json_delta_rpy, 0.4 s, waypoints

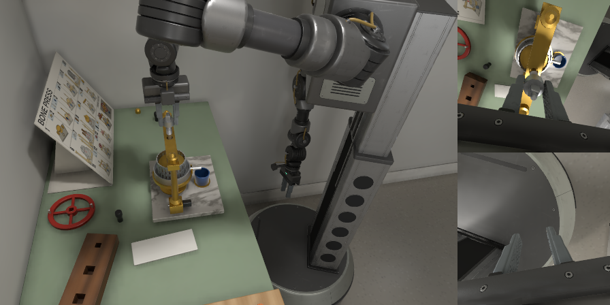R 83 -173 397, 3 24 -97, 47 -86 -19, 40. L 481 242 1030, 0 0 -100, -91 -42 0, 29. Base. Camera 219 936 1572, 10 -74 -66, -98 -18 6

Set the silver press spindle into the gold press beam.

{"right": {"position": {"x": -0.1, "y": 0.1, "z": 0.0}}, "left": {"position": {"x": -0.4, "y": -0.6, "z": -10.1}, "grip": 0.00}}
